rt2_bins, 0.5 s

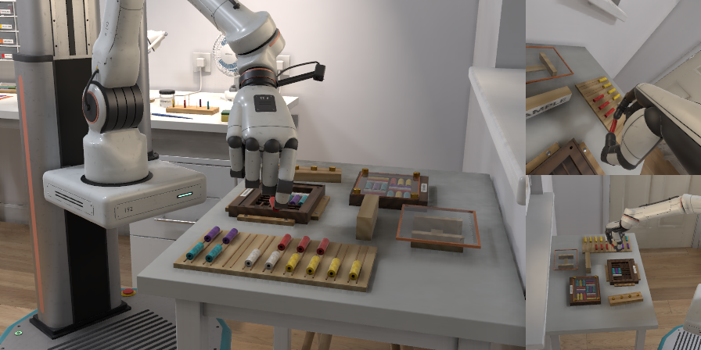R 668 -80 55, 0 -1 -100, 79 -62 0, 20, tips 24 37 155, 24 95 157, 9 63 92, -14 59 82, -31 59 74. Base. Camera 1339 -787 377, -68 68 -27, 71 71 1

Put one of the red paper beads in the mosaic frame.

0 101 175 129 127 128 203 245 128 130 127 128 126 128 128 128 127 128 129 127 128 128 128 128 128 128
